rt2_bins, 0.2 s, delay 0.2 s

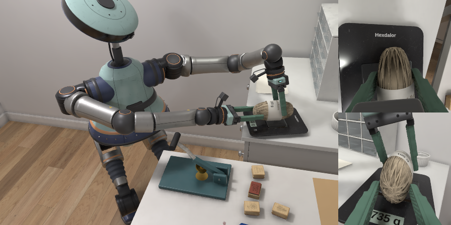R 439 390 109, 27 95 -17, 96 -27 0, 48. L 478 475 109, 34 1 -94, 87 -38 31, 54. Camera 1118 -287 816, -74 33 -59, 47 88 -10

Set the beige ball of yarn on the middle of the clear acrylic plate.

0 125 124 132 128 128 128 0 128 128 128 128 128 128 5
